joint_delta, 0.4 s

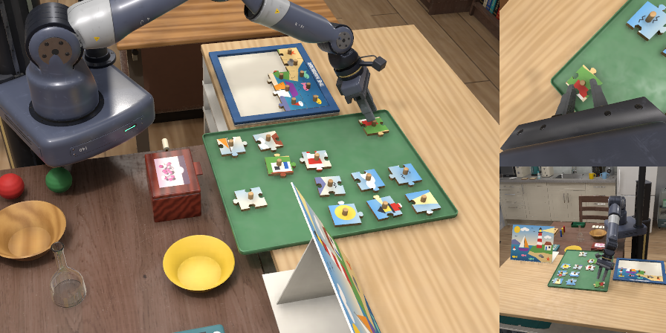R joints -63 77 42 -24 36 -134, 437 629 52, 42 29 -86, 56 -83 -1, 30. Torso joints 584. Base. Camera 1191 -486 1011, -55 51 -66, 66 75 3

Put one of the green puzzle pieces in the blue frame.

R498499503497498504500 B500500500
